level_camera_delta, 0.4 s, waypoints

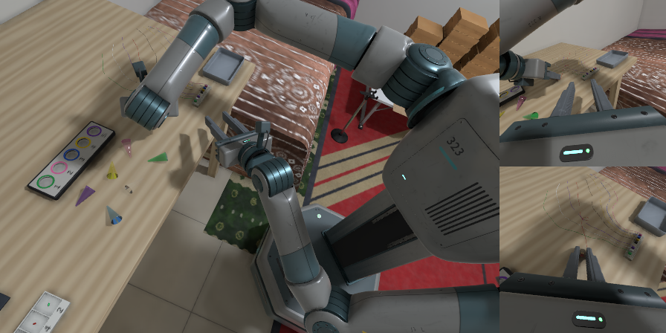R -154 632 570, -14 71 69, 98 -1 20, 16. L 31 567 490, -46 34 82, 87 0 48, 40. Camera 651, 18 84 52, 98 -21 0

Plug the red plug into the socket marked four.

R500500500500500500497 L500500500
